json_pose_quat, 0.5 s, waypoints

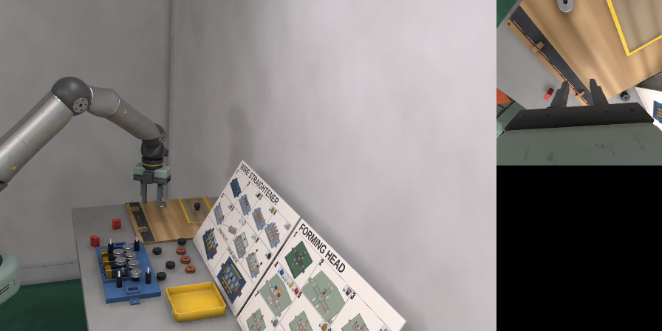R 548 -268 80, -1 1 -100, 9 -100 -1, 40. Base. Camera -945 -993 807, 91 25 -33, 29 -96 7
{"arm": {"position": [0.548, -0.268, 0.080], "rotation": [0.004, -0.999, -0.045, 0.004], "gripper": 0.040}, "base": [0.000, 0.000, 0.000]}

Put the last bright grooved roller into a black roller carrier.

{"arm": {"position": [0.671, -0.246, 0.071], "rotation": [0.003, -0.969, -0.245, 0.002], "gripper": 0.043}}
